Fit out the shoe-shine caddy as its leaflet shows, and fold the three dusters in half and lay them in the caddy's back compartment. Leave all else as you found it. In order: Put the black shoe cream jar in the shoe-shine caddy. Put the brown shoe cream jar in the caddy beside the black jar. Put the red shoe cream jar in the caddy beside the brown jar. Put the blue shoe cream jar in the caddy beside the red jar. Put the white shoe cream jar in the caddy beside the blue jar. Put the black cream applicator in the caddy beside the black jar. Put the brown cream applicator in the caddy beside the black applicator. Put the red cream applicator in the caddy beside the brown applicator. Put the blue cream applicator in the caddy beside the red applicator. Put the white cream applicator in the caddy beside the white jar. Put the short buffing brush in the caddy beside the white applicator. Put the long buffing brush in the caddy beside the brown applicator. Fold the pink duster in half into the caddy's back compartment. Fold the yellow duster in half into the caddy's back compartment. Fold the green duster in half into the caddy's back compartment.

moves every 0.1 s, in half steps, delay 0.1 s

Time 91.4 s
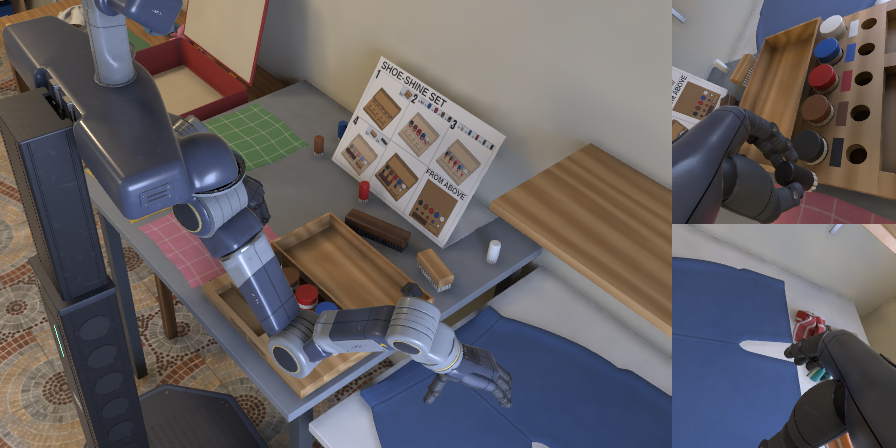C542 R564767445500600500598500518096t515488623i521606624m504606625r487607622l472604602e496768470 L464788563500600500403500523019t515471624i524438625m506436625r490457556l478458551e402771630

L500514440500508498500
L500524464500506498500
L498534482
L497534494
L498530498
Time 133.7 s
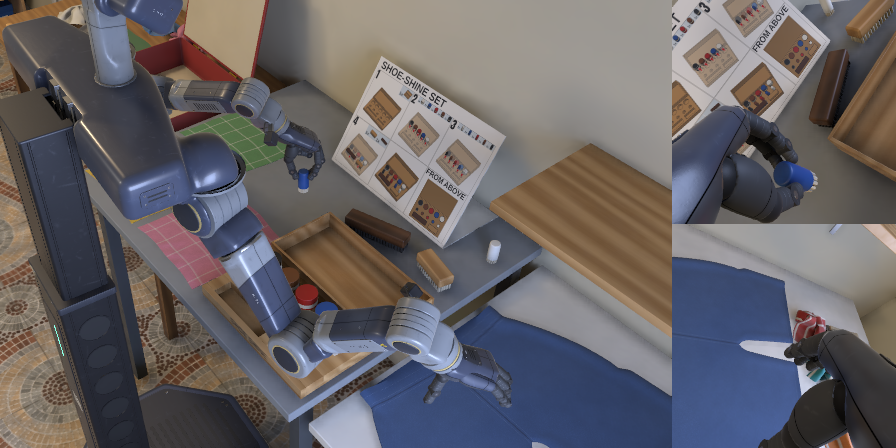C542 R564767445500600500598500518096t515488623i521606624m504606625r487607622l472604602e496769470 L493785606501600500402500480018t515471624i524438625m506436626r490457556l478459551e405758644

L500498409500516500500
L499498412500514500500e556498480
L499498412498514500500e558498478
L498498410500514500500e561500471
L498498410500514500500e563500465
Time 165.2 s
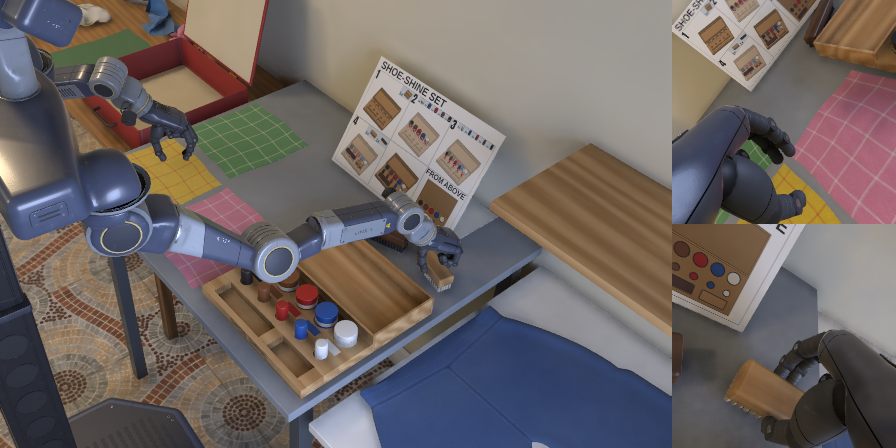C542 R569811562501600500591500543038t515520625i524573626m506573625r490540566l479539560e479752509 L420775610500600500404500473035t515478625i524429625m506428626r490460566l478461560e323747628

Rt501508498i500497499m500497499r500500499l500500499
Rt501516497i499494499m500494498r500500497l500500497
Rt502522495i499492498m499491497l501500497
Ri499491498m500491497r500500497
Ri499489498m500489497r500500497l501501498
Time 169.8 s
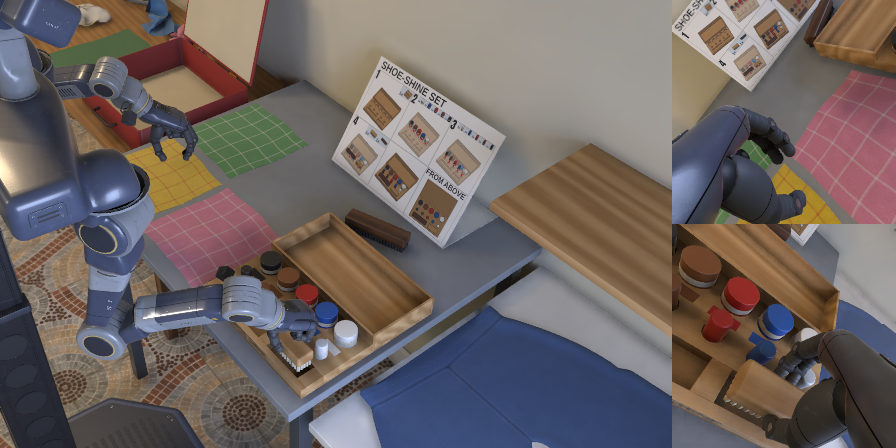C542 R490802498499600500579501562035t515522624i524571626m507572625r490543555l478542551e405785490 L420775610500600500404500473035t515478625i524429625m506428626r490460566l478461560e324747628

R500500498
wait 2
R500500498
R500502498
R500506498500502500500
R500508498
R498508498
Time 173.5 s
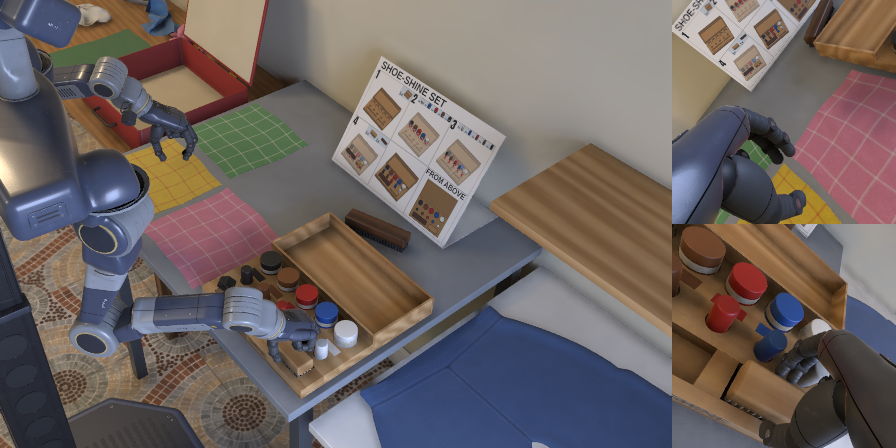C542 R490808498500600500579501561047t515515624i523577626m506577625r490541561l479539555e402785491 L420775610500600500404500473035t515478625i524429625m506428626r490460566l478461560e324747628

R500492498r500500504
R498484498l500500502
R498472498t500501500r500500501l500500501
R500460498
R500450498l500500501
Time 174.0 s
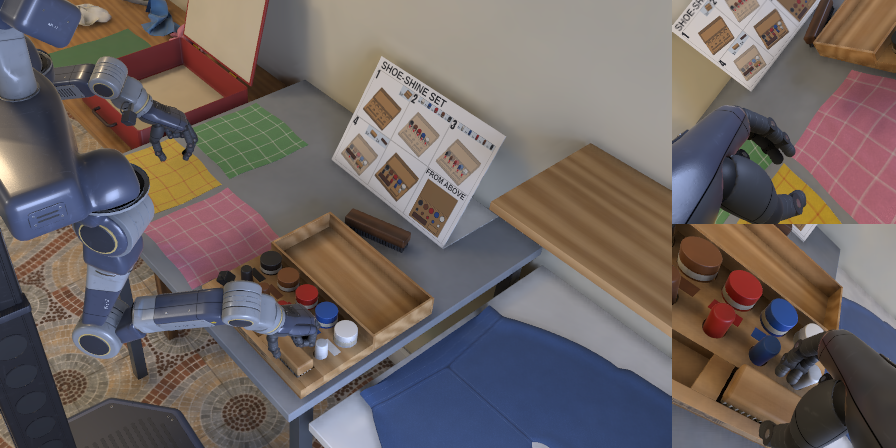C542 R490805498500600500579501561047t515515624i523577626m506577625r490540566l478540558e403785490 L420775610500600500404500473035t515478625i524429625m506428626r490460566l478461560e324747628

R503446506502498500500
R510446517
R522460536500496500500l501499501
R534478557500492500500
R542492574500490500500
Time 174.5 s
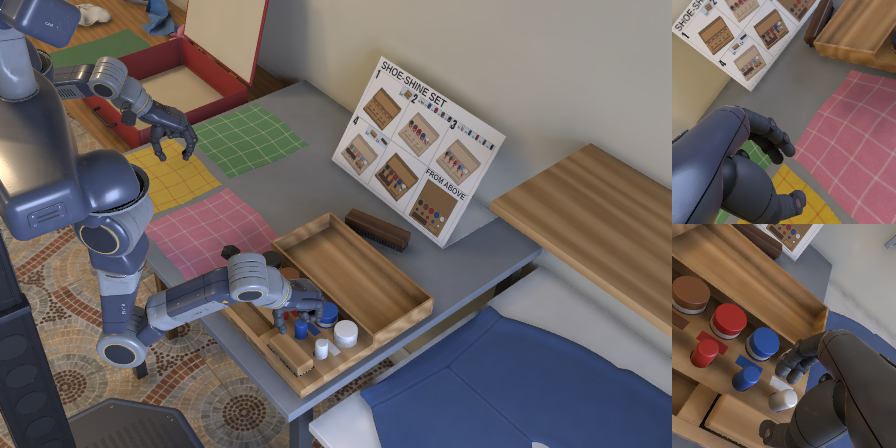C542 R494791504500600500577500563046t515516625i523577626m506577625r490540566l479539560e414787487 L420775610500600500404500473035t515478625i524429625m506428626r490460566l478461560e324747628

R544496578500490500500
R544498578502490500500e565494487
R547498580502490500500
R546498578502490498500
R545496580502490498500
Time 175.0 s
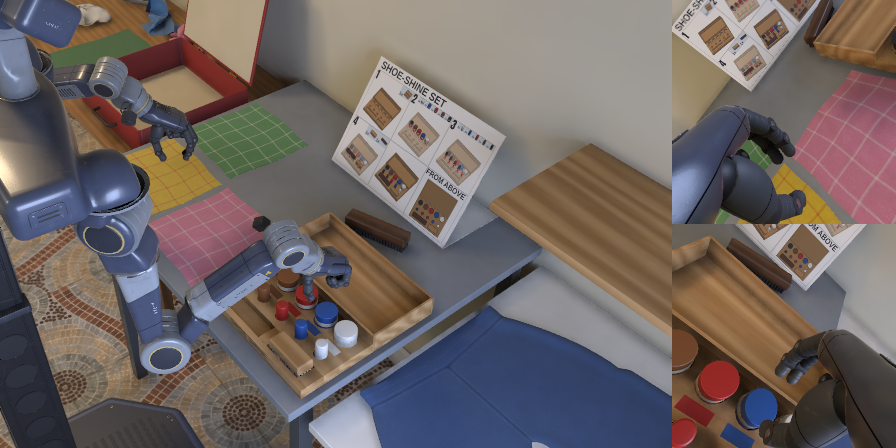C542 R506790526499600500571501570046t515516625i523577626m506577625r490540566l479539560e432786483 L420775610500600500404500473035t515478625i524429626m506428626r490460566l478461560e324747628

R544496578502490500500
R545498580502490500500
R547498580502490498500
R546498578502490498500
R544496578502490498500
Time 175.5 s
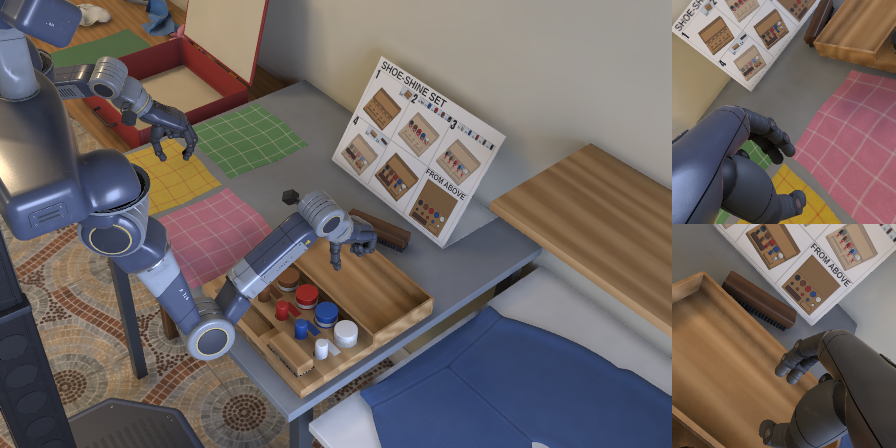C542 R519790548499600500564501577046t515516625i523577626m506577625r490540566l479539560e451780487 L420775610500600500404500473035t515478625i524429625m506428626r490460566l478461560e324747628

R545496580502490498500
R547498580502490500500
R546498578502490500500
R544496578502490498500
R544496578502490498500
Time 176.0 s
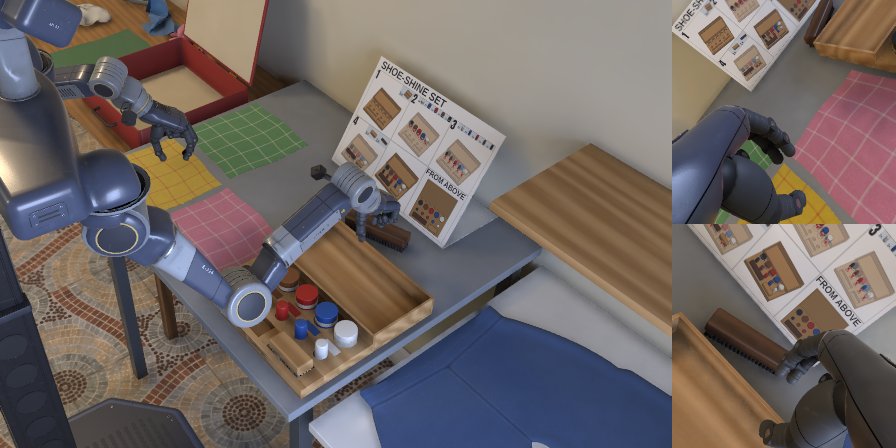C542 R532790570499600500556501583046t515516625i523577626m506577625r490540566l479539560e467769497 L420775610500600500404500473035t515478625i524429625m506428626r490460566l478461560e324747628

R544498576502492498500
R542502570502492498500
R532510555502492498500
R520522534
R510532515
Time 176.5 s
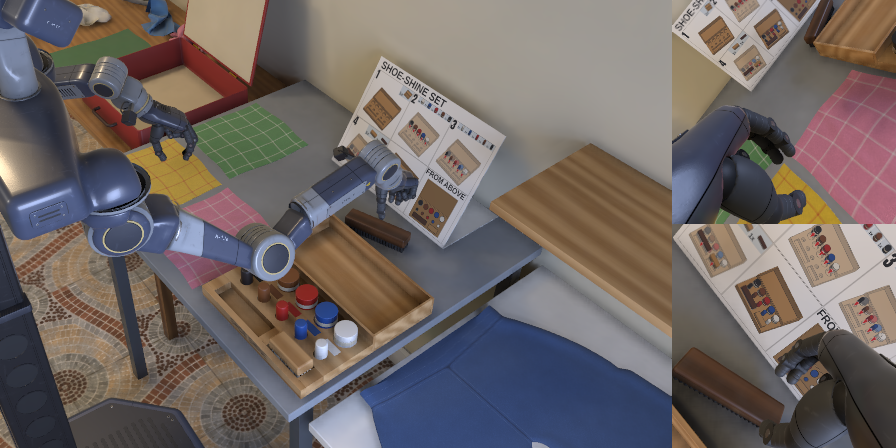C542 R543791589500600499550501587046t515516625i523577626m506577625r490540566l479539560e476754512 L420775610500600500404500473035t515478625i524429625m506428626r490460566l478461560e323747628

R504534504502500500500
R502528500
R500520498
R498510498
hold
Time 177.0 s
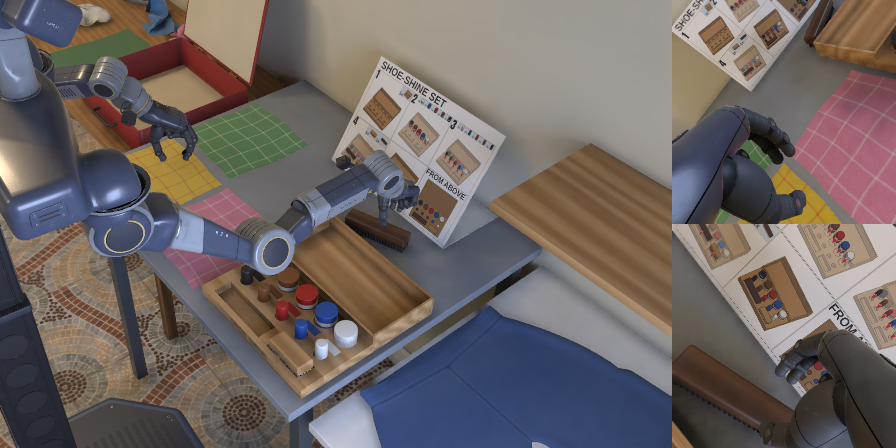C542 R544799590500600500550500587046t515516625i523577626m506577625r490540566l479539560e476753514 L420775610500600500404500473035t515478625i524429625m506428626r490460566l478461560e323747628

hold
R498500496
hold
R500500496t500496500i500504500m500504500
R500502496
R500506496500502500500
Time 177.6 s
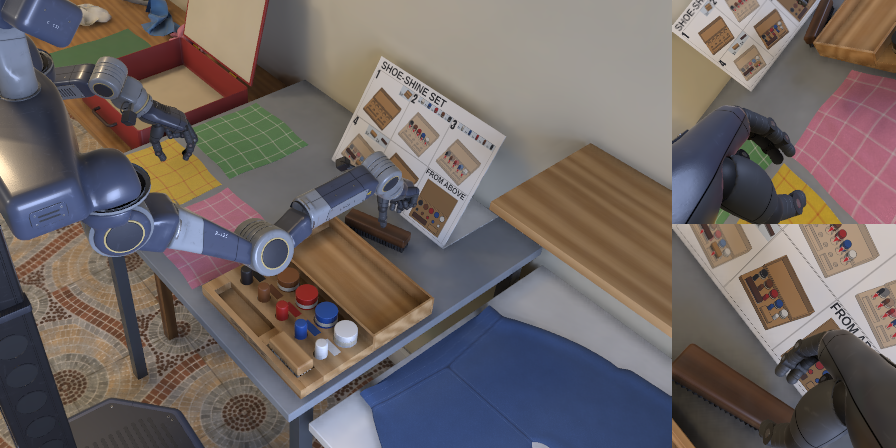C542 R544799590500600500550500587048t515516625i523578626m506578625r490540566l479539560e476753514 L420775610500600500404500473035t515478625i524429625m506428626r490460566l478461560e323747628

R500512496500504500500
R500518496
R500524498
R498528498
R498528498
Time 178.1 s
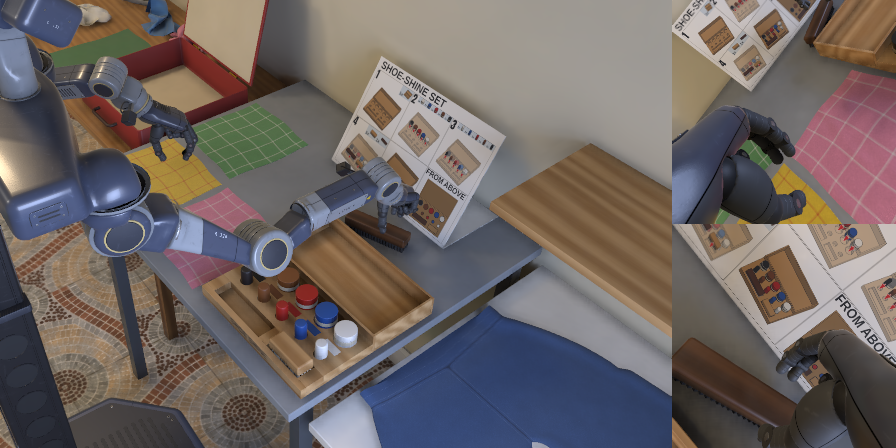C542 R544803590500600500551500586054t515512624i523581626m506581625r490540566l479539560e475754514 L420775610500600500404500473035t515478625i524429625m506428626r490460566l478461560e323747628

R498526496
R498520498
R498516498
R498508498
R498504498
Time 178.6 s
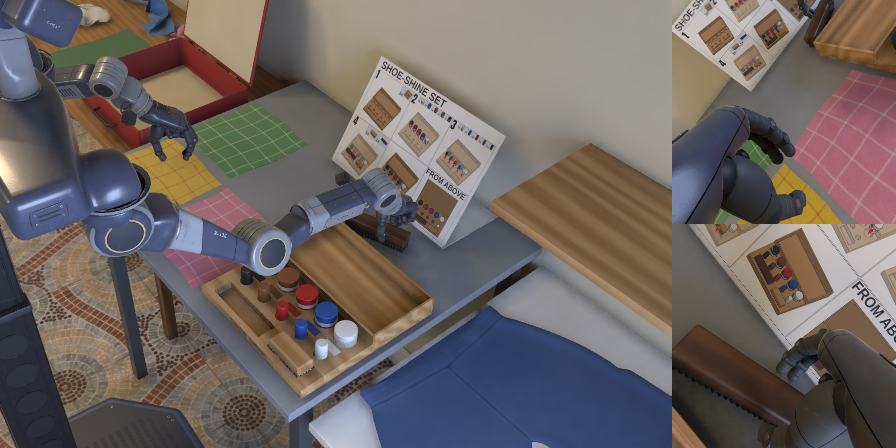C542 R544810590500600500551500586054t515512624i523581626m506581625r490540566l479539560e475754515 L420775610500600500404500473035t515478625i524429625m506428626r490460566l478461560e323747628

hold
hold
hold
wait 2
R498496496
hold
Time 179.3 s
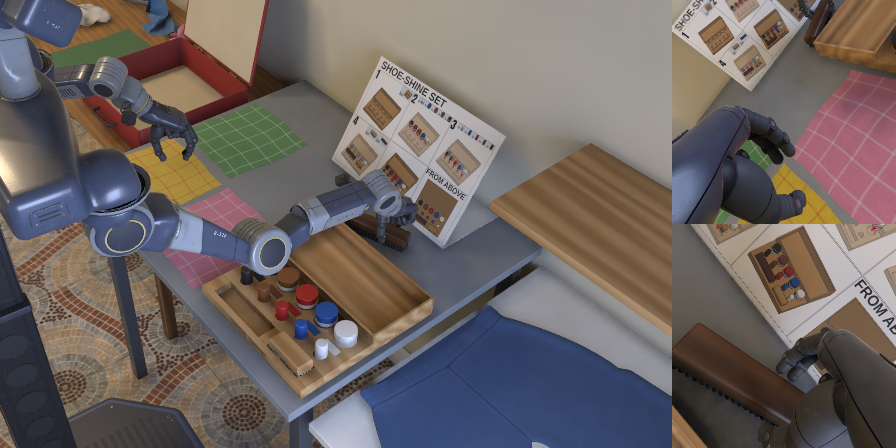C542 R544811590500600500551500586054t515512624i523581626m506581625r490540566l479539560e474754515 L420775610500600500404500473035t515478625i524429625m506428626r490460566l478461560e323747628

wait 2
Rt500506500i500495500m500495500
hold
Rt500506500i500495500m500495500
Rt500504500i500495500m500495500
Rt500504500i500495500m500495500
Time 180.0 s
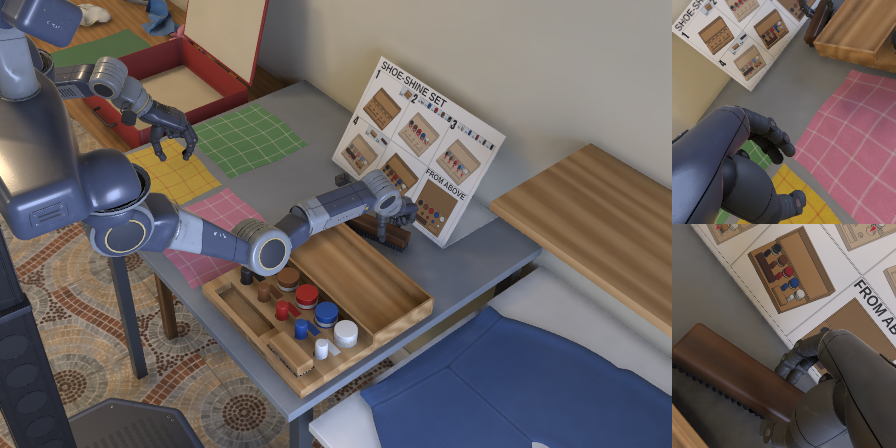C542 R544811590500600500551500586044t515518625i523576626m506577625r490540566l479539560e474755515 L420775610500600500404500473035t515478625i524429625m506428626r490460566l478461560e323747628

Rt500504500i500495500m500495500
Rt500501500i500497500m500495500
Rt500506499i500497499m500498499r500500499l500500499
Rt501517496i500492498m500493497r500500497l500500498
Rt502528492i499487497m500489496l501500497
Rt502529492i499486497m500488496r500500497
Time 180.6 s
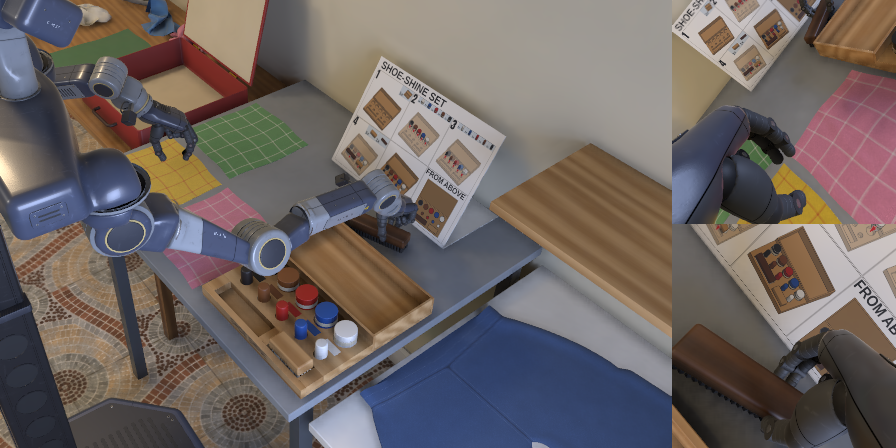C542 R544811590500600500551500586036t515521624i524572625m506572625r490540565l479539559e474755515 L420775610500600500404500473035t515478625i524429625m506428626r490460566l478461560e323747628

Rt502529491i498485496m500486495r500500497l501500497
Rr500500497
Rr500500497l500500498
Rr500500497l500500498
R498494496
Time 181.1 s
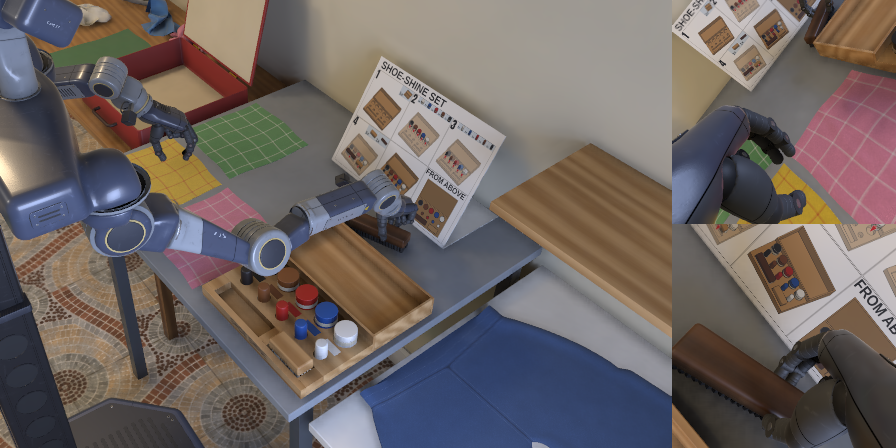C542 R544811590500600500551500586034t515522624i523571625m507572625r491540561l479539555e474755515 L420775610500600500404500473035t515478625i524429626m506428626r490460566l478461560e323747628

R498490496t503528491r500501497l500501498
R498484498
R500474498
R500462498r499501499l500501499
R498454496
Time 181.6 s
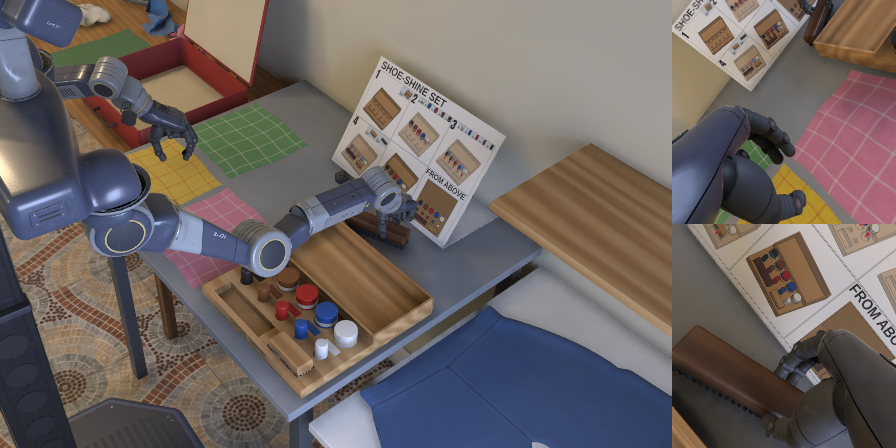C542 R544807590500600500551500586034t515522624i523572625m507572625r491541557l479540552e475755515 L420775610500600500404500473035t515478625i524429625m506428626r490460566l478461560e323747628

R498444496e511490491
R500434496m499486496r500502499l500501499
R491436491500502500500
R478446480500504500500
R462466466500504500500
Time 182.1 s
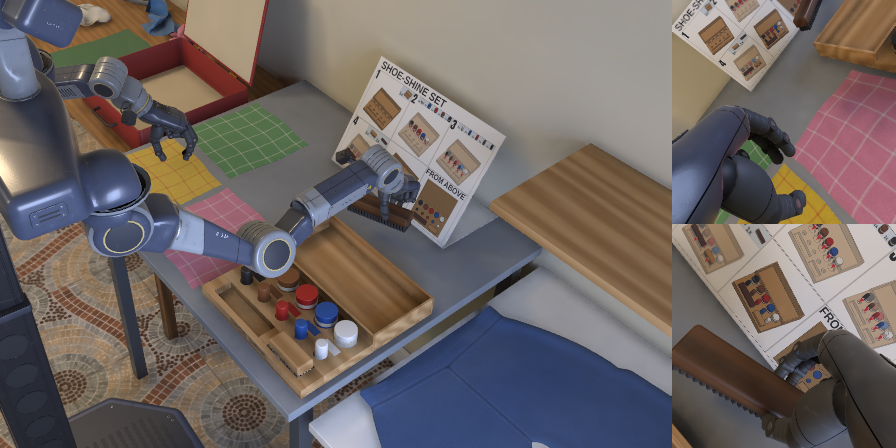C542 R543793589500600500552500586034t515522624i523572625m506571625r490543556l478541551e477754512 L420775610500600500404500473035t515478625i524429625m506428626r490460566l478461560e323747628

R449484453500506500500
R442496444500508502500
R440500442500508502500
R438500442500508502500
R436502444500508502500
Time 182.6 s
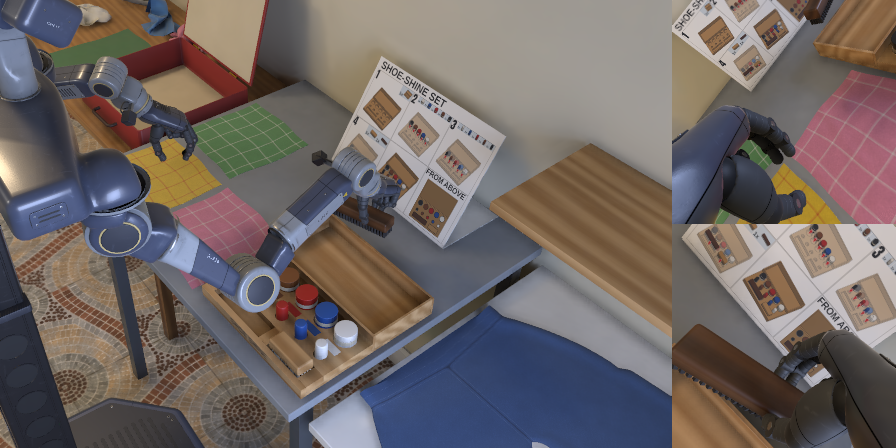C542 R530788577501600501557499582034t515522624i523572625m506571625r490543556l478542551e469767501 L420775610500600500404500473035t515478625i524429625m506428626r490460566l478461560e323747628

R438502444498508502500
R438500444498508500500
R438500444500506500500
R438502442500506502500
R438502442498508502500
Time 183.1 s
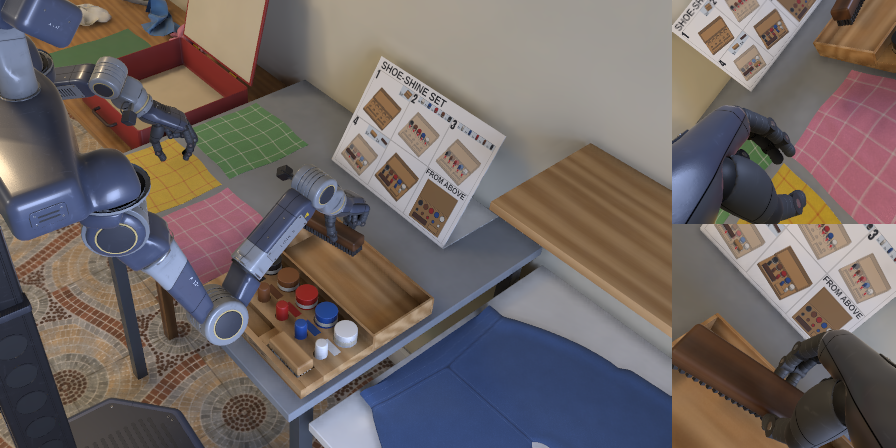C542 R513788563501600501563498578034t516522624i523572625m506571625r490543556l478542551e454778492 L420775610500600500404500473035t515478625i524429625m506428626r490460566l478461560e324747628

R438500444498508502500
R438500444498508502500
R438502442498508500500
R438502442500508500500
R438502444500508502500
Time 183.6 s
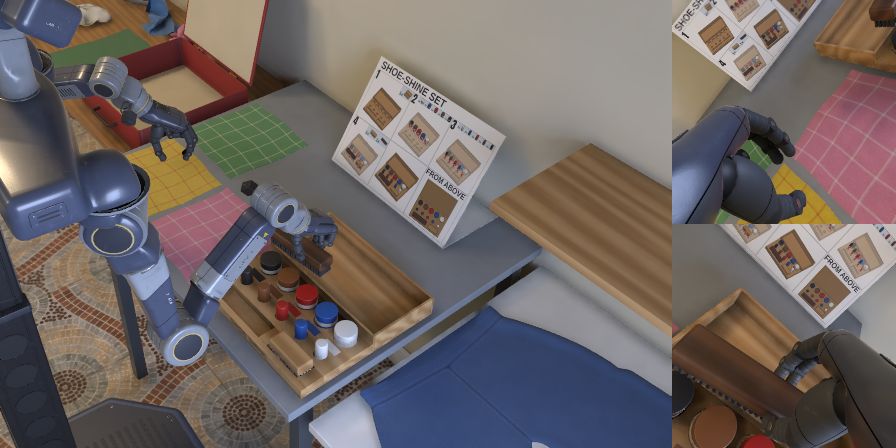C542 R498788549500600501568499573034t516522624i523572625m506571625r490543556l478542551e436785486 L420775610500600500404500473035t515478625i524429626m506428626r490460566l478461560e324747628

R438502444498508502500
R438500444498506500500
R438500444500506500500
R438502444500508502500
R444506448498508502500e398478503
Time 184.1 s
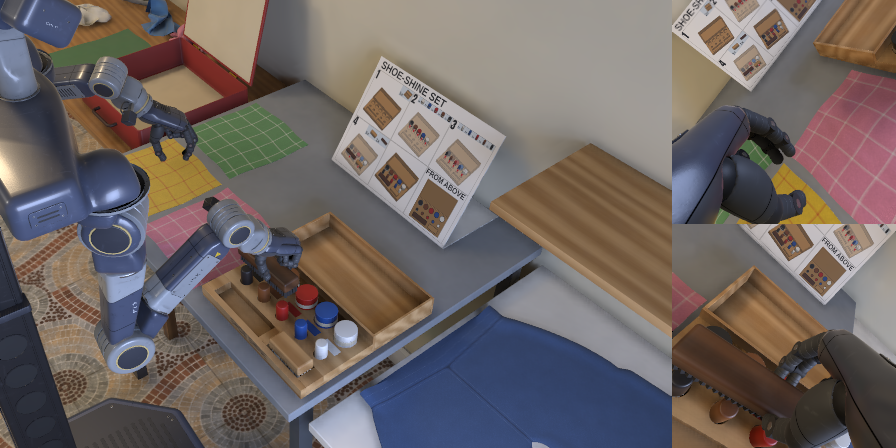C542 R480788533501600501574499567034t516522624i523572625m506571625r490543556l478542551e411787483 L420775610500600500404500473035t515478625i524429625m506428626r490460566l478461560e324747628

R455514456498506500500e402472506
R469524471
R482538484
R493542493e462480486
R500536498e480488480
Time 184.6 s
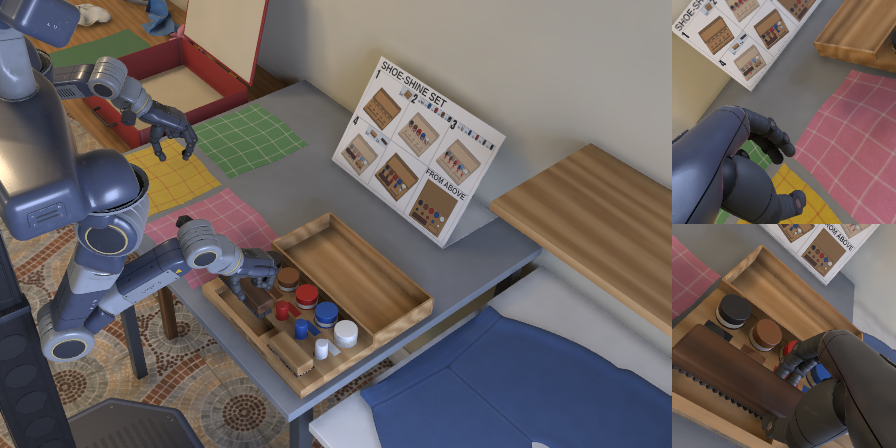C542 R469794523500600500577499564034t516522624i523572625m506571625r490543556l478542551e387779484 L419775610500600500404500473035t515478625i524429625m506428626r490460566l478461560e324747628

R500526498e487492489
R500516498
R500508498
hold
hold
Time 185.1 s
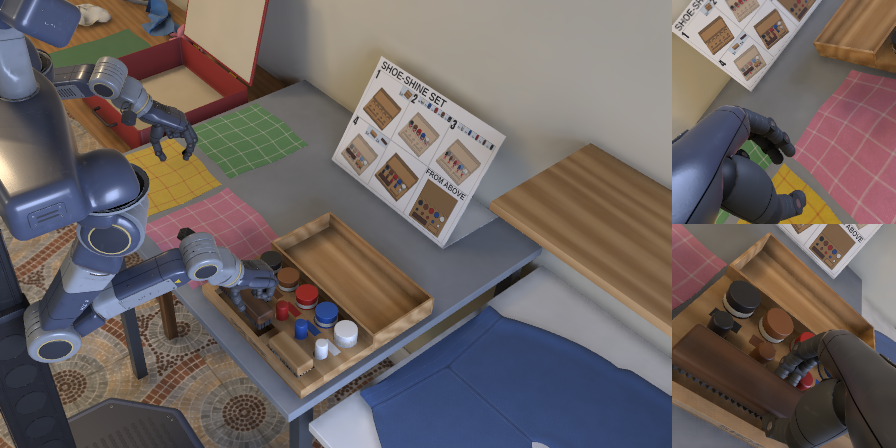C542 R469800523500600500577500564034t516522624i523572625m506571625r490543556l478542551e383777482 L420775610500600500404500473035t515478625i524429625m506428626r490460566l478461560e324747628

hold
R498500498
R496502498
R496506498
R498508498
R500508498
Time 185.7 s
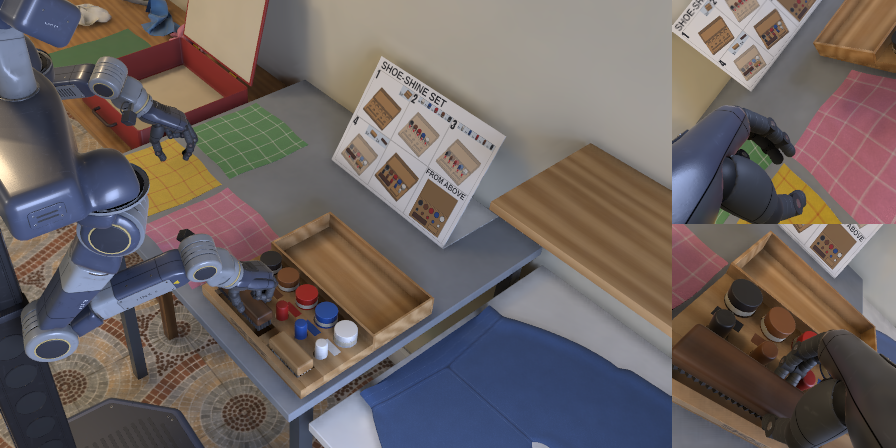C542 R469801523500600500577500564034t516522624i523572625m506571625r490543556l478542551e382777481 L420775610500600500404500473035t515478625i524429625m506428626r490460566l478461560e324747628

R500508498
R500508498
R498508498e499498492
R498508498e499498490
R500508498
